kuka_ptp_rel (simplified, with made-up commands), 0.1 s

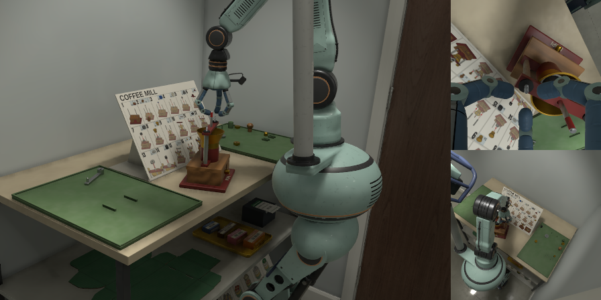R joints -19 -2 135 -4 39 -92, 284 98 209, 1 0 -100, -41 91 0, 32, tips 0 -24 133, 21 11 132, -21 12 132. Torso joints 287. Base. Camera -533 1267 563, 52 -79 -32, -82 -56 6

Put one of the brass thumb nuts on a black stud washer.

GRIP(31.4)
